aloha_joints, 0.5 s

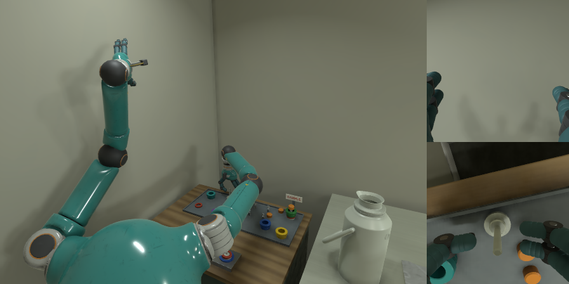R joints 111 66 -61 54 -94 98 -28, 669 -379 37, 0 0 -100, -74 -67 0, 45, tips 0 -31 130, 12 30 131, -12 31 131. L joints 164 5 1 74 156 109 -162, 461 9 731, 100 2 8, 8 -12 -99, 126, tips 0 75 145, 12 -74 147, -12 -74 147. Torso joints 248. Base. Camera -547 -184 756, 94 -9 -33, -11 -99 -5
[2.858, 0.092, 0.023, 1.284, 2.728, 1.897, -2.821, 1.00, 0.000, 0.075, 0.145, 0.012, -0.074, 0.147, -0.012, -0.074, 0.147, 1.944, 1.152, -1.060, 0.951, -1.649, 1.703, -0.490, 0.36, 0.000, -0.031, 0.130, 0.012, 0.030, 0.131, -0.012, 0.031, 0.131, 0.248, 0.000, 0.000, 0.000]

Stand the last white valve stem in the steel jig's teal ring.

[2.859, 0.092, 0.023, 1.284, 2.728, 1.897, -2.822, 1.00, 0.000, 0.075, 0.145, 0.012, -0.074, 0.147, -0.012, -0.074, 0.147, 1.891, 1.145, -1.062, 0.964, -1.652, 1.647, -0.485, 0.25, 0.000, -0.025, 0.130, 0.012, 0.022, 0.131, -0.012, 0.023, 0.131, 0.248, 0.000, 0.000, 0.000]
